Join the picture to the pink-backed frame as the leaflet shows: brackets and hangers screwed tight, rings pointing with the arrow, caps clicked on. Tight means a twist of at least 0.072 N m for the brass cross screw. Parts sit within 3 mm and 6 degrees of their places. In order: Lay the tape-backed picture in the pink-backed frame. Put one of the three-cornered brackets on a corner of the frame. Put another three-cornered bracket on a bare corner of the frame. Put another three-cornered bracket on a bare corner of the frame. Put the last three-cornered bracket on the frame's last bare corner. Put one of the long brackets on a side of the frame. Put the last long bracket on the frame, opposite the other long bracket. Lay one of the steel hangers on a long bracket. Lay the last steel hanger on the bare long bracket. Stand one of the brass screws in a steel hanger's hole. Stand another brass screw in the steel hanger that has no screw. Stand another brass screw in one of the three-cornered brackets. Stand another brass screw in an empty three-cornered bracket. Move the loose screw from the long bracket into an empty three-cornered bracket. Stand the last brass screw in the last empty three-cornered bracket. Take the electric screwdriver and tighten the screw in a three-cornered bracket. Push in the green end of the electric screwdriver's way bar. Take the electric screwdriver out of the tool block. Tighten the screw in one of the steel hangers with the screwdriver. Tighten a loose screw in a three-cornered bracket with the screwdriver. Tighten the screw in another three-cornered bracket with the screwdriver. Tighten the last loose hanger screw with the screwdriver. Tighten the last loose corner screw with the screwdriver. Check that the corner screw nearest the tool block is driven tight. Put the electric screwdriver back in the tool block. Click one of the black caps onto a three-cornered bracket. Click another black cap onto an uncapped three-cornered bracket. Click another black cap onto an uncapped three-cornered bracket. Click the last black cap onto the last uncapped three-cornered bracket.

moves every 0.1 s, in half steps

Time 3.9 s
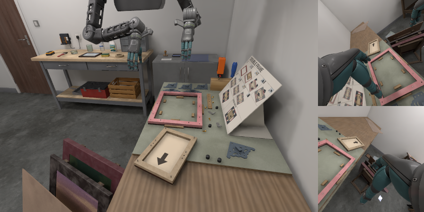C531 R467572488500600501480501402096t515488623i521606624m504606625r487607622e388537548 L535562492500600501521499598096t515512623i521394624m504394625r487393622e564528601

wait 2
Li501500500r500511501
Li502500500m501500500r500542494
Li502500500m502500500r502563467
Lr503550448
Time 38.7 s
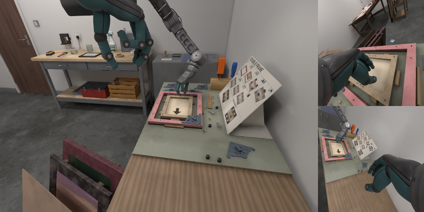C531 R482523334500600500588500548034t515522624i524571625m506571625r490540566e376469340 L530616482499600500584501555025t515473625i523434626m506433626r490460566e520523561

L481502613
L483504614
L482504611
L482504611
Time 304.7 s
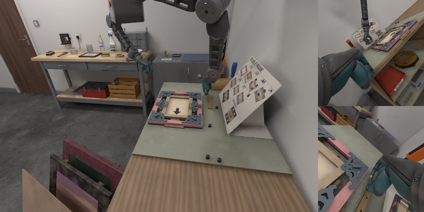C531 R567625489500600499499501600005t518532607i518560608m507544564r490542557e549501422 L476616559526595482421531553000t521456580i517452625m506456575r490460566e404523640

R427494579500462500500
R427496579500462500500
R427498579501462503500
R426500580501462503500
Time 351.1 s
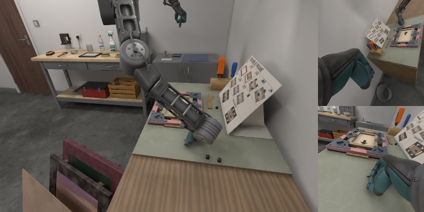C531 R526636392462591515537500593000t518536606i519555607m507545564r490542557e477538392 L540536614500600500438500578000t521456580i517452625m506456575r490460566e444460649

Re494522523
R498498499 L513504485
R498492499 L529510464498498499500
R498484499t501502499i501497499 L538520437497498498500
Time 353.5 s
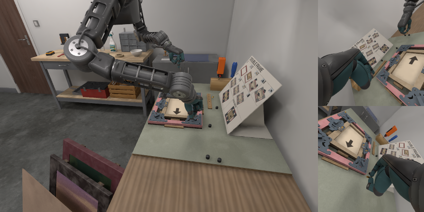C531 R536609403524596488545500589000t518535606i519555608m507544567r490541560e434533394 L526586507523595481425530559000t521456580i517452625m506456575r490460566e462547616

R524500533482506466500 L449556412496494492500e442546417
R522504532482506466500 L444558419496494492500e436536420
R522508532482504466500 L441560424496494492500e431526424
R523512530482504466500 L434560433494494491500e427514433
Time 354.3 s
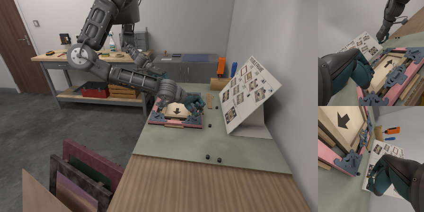C531 R546614414563569463551500586000t518536606i519555608m507544567r490541560e425541413 L501608483532592478424539551000t521456580i517452625m506456575r490460566e435555590

R510534514489504478500 L482514498
R505534506492502487500e516498477
R500532500495502494500e513504492
R500526500
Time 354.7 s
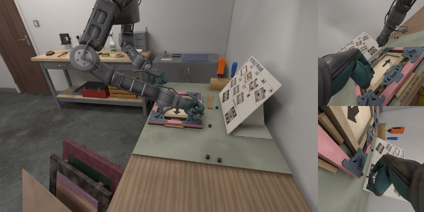C531 R547621415567561458553500585000t518536606i519555608m507544567r490541560e427542411 L500609483532592478424539551000t521456580i517452625m506456575r490460566e434555590

R499522502
R500520500
R500518500
R500510500
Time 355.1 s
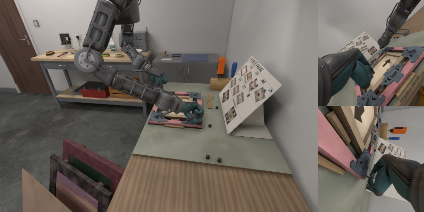C531 R547625415567561458553500585000t518536606i519555608m507544567r490541560e428545417 L500609483532592478424539551000t521456580i517452625m506456575r490460566e434555590

hold
hold
hold
R500502500
hold
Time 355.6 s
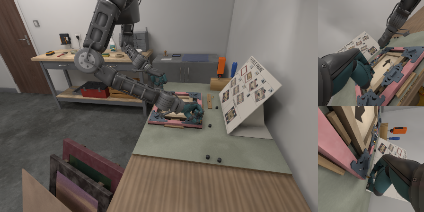C531 R547625415567561458553500585000t518536606i519555608m507544567r490541560e428546418 L500609483532592478424539551000t521456580i517452625m506456575r490460566e434555590

R500500500
hold
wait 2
R499502502
R499504502
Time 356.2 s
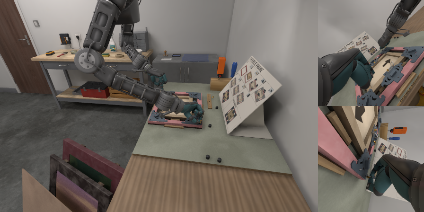C531 R547625415567561458553500585000t518536606i519555608m507544567r490541560e428546418 L500609483532592478424539551000t521456580i517452625m506456575r490460566e434555590

R499506502
hold
R499504502
hold
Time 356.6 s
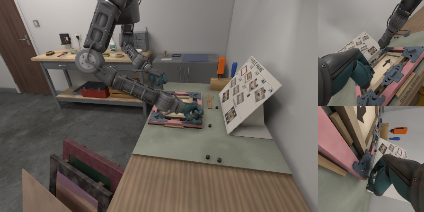C531 R547626415567561458553500585000t518536606i519555608m507544567r490541560e428546420 L500609483532592478424539551000t521456580i517452625m506456575r490460566e434555590

hold
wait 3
R502500501
R502502501
hold
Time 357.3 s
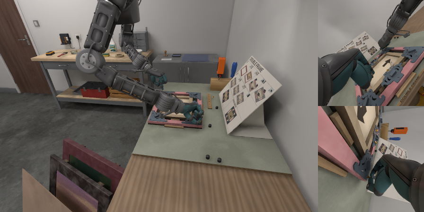C531 R547626416567561458553500585000t518536606i519555608m507544567r490541560e428547420 L500609483532592478424539551000t521456580i517452625m506456575r490460566e434555590

R500502500
R500502500
hold
R500502500
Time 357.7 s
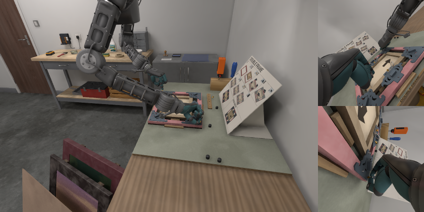C531 R547627416567561458553500585000t518536606i519555608m507544567r490541560e429547420 L500609483532592478424539551000t521456580i517452625m506456575r490460566e434555590

hold
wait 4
R499502502
hold
R501502503
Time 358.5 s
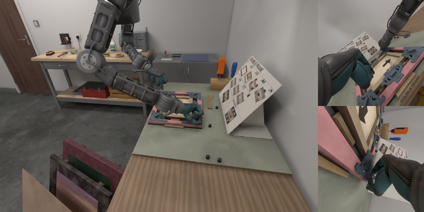C531 R547627416567561458553500585000t518536606i519555608m507544567r490541560e429547421 L500609483532592478424539551000t521456580i517452625m506456575r490460566e434555590

hold
hold
hold
hold
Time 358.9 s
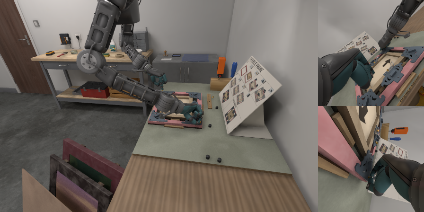C531 R547627416567561458553500585000t518536606i519555608m507544567r490541560e429547421 L500609483532592478424539551000t521456580i517452625m506456575r490460566e434555590

hold
hold
Ri500499499
Rt501500500i500499500
Rt500498500i500502500
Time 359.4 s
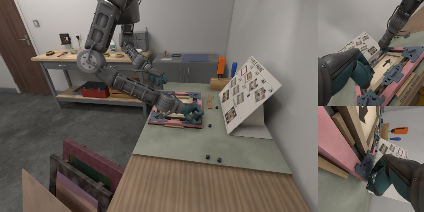C531 R547627416567561458553500585000t518535606i519555608m507544567r490541560e429547421 L500609483532592478424539551000t521456580i517452625m506456575r490460566e434555590

Rt500495501i500504500
Ri500505500
Rt500499500i499505500m500499502r500500502
Rm500499504r500499504
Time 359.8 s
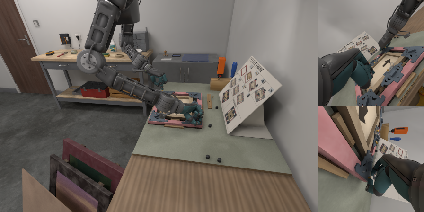C531 R547627416567561458553500585005t518532607i518561608m507544568r490541561e429547421 L500609483532592478424539551000t521456580i517452625m506456575r490460566e434555590

Rm499499505r500499504
Rm499500504r500499503
Rr500500502
Rm500501502
Rr500500501
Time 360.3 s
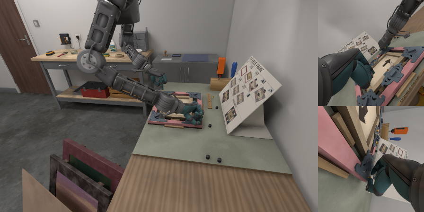C531 R547627416567561458553500585005t518533607i518562608m506544573r490540565e429547421 L500609483532592478424539551000t521456580i517452625m506456575r490460566e434555590

R500494500499498502500m500500501
R501482503501496503500
R503472507504492505500
R502472516506486509500e521454401
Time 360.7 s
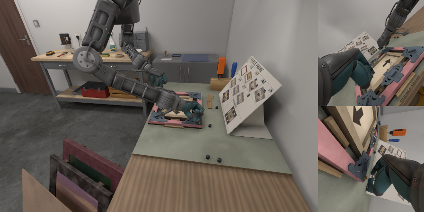C531 R547624418567564462549500587005t518533607i518562608m506543574r490540566e429543413 L500609483532592478424539551000t521456580i517452625m506456575r490460566e434555590

R503474524507480514500e535450398
R504480527508476520500
R504488529510474524500
R503492531510472524500
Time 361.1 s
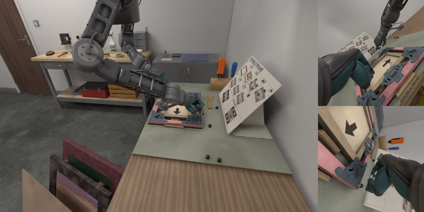C531 R547621424562575477533501594005t518533607i518562608m506543574r490540566e437535396 L500609483532592478424539551000t521456580i517452625m506456575r490460566e434555590

R503492531508472524500
R504494529508472524500
R507494529506472523500
R506496531505472525500
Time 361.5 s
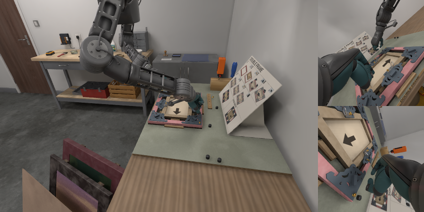C531 R548620430552585492513501599005t518533607i518562608m506543574r490540566e446533389 L500609483532592478424539551000t521456580i517452625m506456575r490460566e434555590

R505498532502472526500
R506498531502472526500
R506500531500472524500
R506500531499474526500
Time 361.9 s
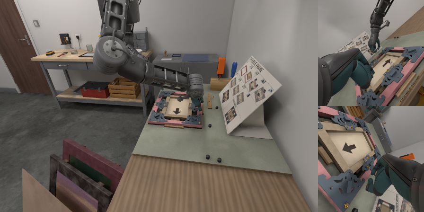C531 R548620437537593502493501600005t518533607i518562608m506543574r490540566e459534387 L500609483532592478424539551000t521456580i517452625m506456575r490460566e434555590

R505502532498474525500
R506502533498472525500
R504504534496472524500
R506504533493472524500
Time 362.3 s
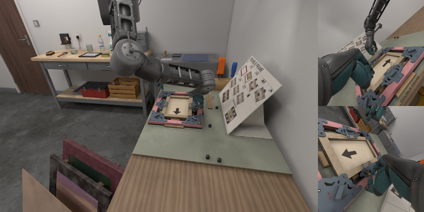C531 R548621444519598505474500596005t518533607i518562608m506543574r490540566e471537390 L500609483532592478424539551000t521456580i517452625m506456575r490460566e434555590

R505508532493472524500
R506510533493474524500
R504514529491476520500
R505516525492480516500
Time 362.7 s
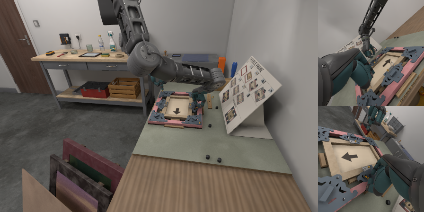C531 R549623450503600501456500590005t518533607i518562608m506543574r490540566e485541398 L500609483532592478424539551000t521456580i517452625m506456575r490460566e434555590

R503514517495486511500
hold
R499502502499498502500
R498500499
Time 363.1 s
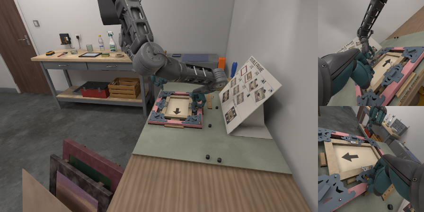C531 R549625452499600500452500588005t518533607i518562608m506543574r490540566e489542401 L500609483532592478424539551000t521456580i517452625m506456575r490460566e434555590

hold
hold
R498502499
R498504499
R496506499
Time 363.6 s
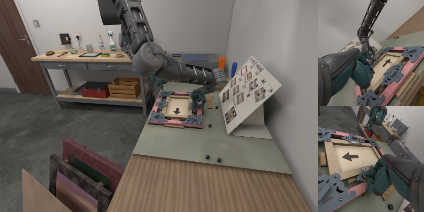C531 R549625451499600500452500588005t518533607i518562608m506543574r490540566e489542401 L500609483532592478424539551000t521456580i517452625m506456575r490460566e434555590

R494508498500498500500
R494508498
R494508498500498500500
R494508498500498500500
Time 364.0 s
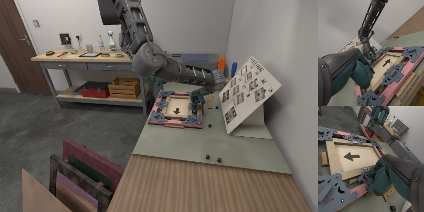C531 R548627451499600500451500587005t518533607i518562608m506543574r490540566e489542402 L500609483532592478424539551000t521456580i517452625m506456575r490460566e434555590

R494510498
R497510498500498500500
R498508499
R498508499
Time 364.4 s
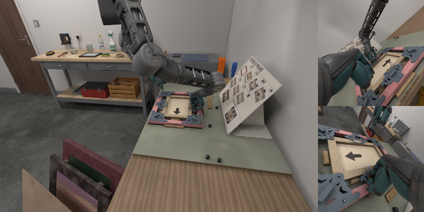C531 R547628451499600500450500587005t518533607i518562608m506543574r490540566e489543402 L500609483532592478424539551000t521456580i517452625m506456575r490460566e434555590

R500508500
R500508500
R500508500
R500508500
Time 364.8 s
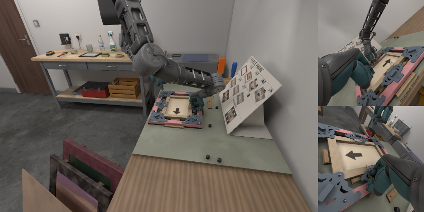C531 R547630451499600500450500587005t518533607i518562607m506543574r490540566e489543403 L500609483532592478424539551000t521456580i517452625m506456575r490460566e434555590

R500500500
hold
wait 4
Rt499503500i500496500
Rt500505500i501495500
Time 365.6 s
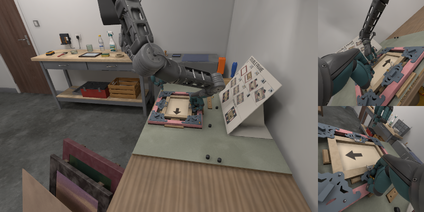C531 R547630451499600500450500587004t518533607i518561608m506543574r490540566e489543403 L500609483532592478424539551000t521456580i517452625m506456575r490460566e434555590

Rt500504500i501495500
Ri501495500
Ri500495500
Rt500501500i500495500
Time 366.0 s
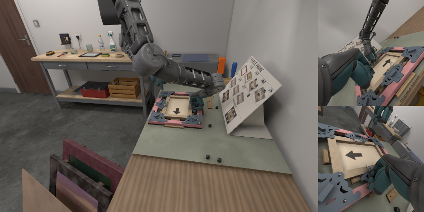C531 R547630451499600500450500587000t518537607i519554608m506543574r490540566e489543403 L500609483532592478424539551000t521456580i517452625m506456575r490460566e434555590

Rt500502500
Rt500504500
R500502500t500501499i500499499
Rt500503498i501496498m500500498r500501498
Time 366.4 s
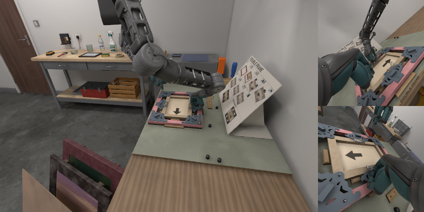C531 R547630451499600500450500587000t518539607i519553608m506543574r490540566e489543403 L500609483532592478424539551000t521456580i517452625m506456575r490460566e434555590

Rm500500497r500500497
Rm500500497r500500497
Rm500500497r500500497
Rm500500497r500500497
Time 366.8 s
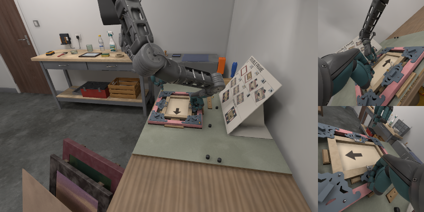C531 R547630451499600500450500587000t518538606i519552608m506543570r490540562e489543403 L500609483532592478424539551000t521456580i517452625m506456575r490460566e434555590

Rm500500497r500500497
R500504500
Rm500500497r500501498
R498502499
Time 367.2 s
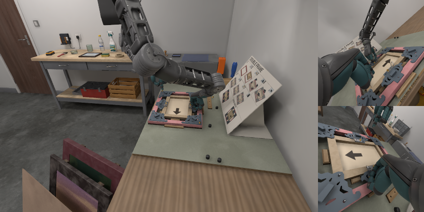C531 R547630451499600500450500587000t518538606i520552608m506543567r490541559e489543403 L500609483532592478424539551000t521456580i517452625m506456575r490460566e434555590

hold
Rm500501499r500501499
R500502500
hold
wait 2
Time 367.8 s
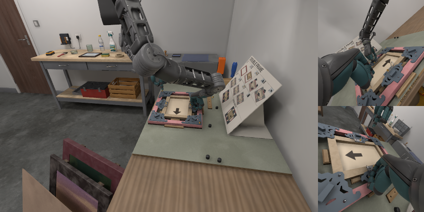C531 R547630451499600500450500587000t518538606i519552608m506544565r490542558e489543403 L500609483532592478424539551000t521456580i517452625m506456575r490460566e434555590

R500494500
R498488499
R497480493500502500500t501504498
R494476484500504500500
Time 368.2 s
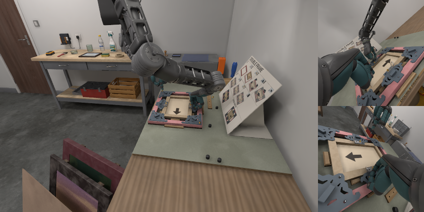C531 R546627450499600499451500587000t518538606i519552608m506544565r490542558e488542401 L500609483532592478424539551000t521456580i517452625m506456575r490460566e434555590

R487472462500512500500
R479474442500520500500
R469482421499530502500
R466488412502536501500
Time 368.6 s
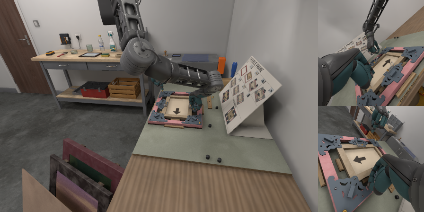C531 R541622437499600499466500594000t518538606i519552608m506544565r490542558e480537392 L500609483532592478424539551000t521456580i517452625m506456575r490460566e434555590

R464494408502538501500
R464500408500538500500
R464504408500540500500e440460464
R464508408500540500500
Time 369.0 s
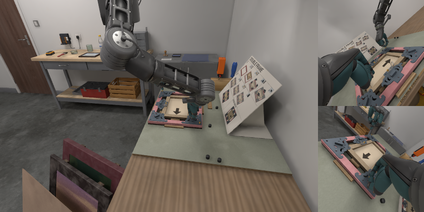C531 R534622418499600500494500600000t518538606i519552608m506544565r490542558e468528382 L500609483532592478424539551000t521456580i517452625m506456575r490460566e434555590

R464514408500538500500
R465518409500538500500
R467528417500536500500
R470536427498532499500
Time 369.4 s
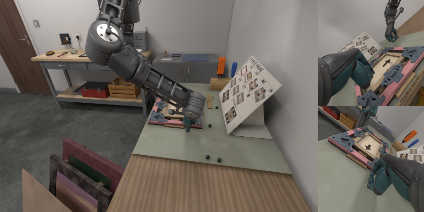C531 R527627400498600500520500598000t518538606i519552608m506544565r490542558e459523379 L500609483532592478424539551000t521456580i517452625m506456575r490460566e434555590

R479538449498522499500
R489532471500512500500
R496518488500506500500
hold
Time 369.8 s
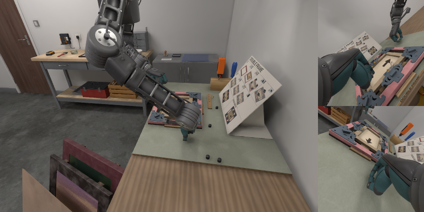C531 R525632394499600500529500596000t518538606i519552608m506544565r490542558e457525381 L500609483532592478424539551000t521456580i517452625m506456575r490460566e434555590

hold
hold
hold
R500502500i501496497
R500506500
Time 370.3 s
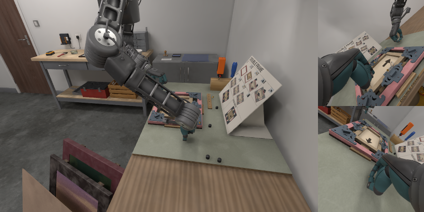C531 R524632394499600500529500596000t518538606i520552608m506544565r490542558e456525381 L500609483532592478424539551000t521456580i517452625m506456575r490460566e434555590

R500508500
R500510500
R502510501
R502510501
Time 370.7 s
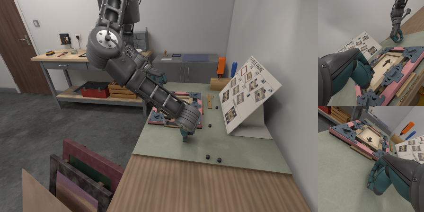C531 R525634394499600500529500596000t518538606i520552608m506544565r490542558e457527382 L500609483532592478424539551000t521456580i517452625m506456575r490460566e434555590

R500510500
R498510499
R500510500
R500508500
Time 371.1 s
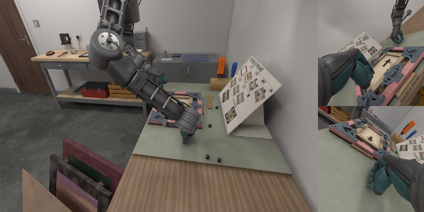C531 R524636394499600500529500596000t518538606i520552608m506544565r490542558e458528383 L500609483532592478424539551000t521456580i517452625m506456575r490460566e434555590

R500500500
hold
hold
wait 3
Rt501503499i500497498
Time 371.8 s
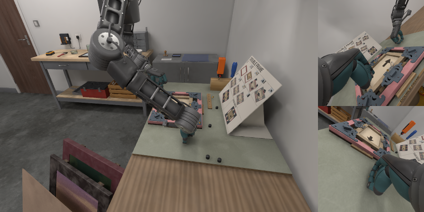C531 R524636394499600500529500596000t518538606i520552608m506544565r490542558e458528383 L500609483532592478424539551000t521456580i517452625m506456575r490460566e434555590

Rt500501500i500499500
Rt500499500i500501500
R500500500t500497500i500503500
Rt500494501i500506500
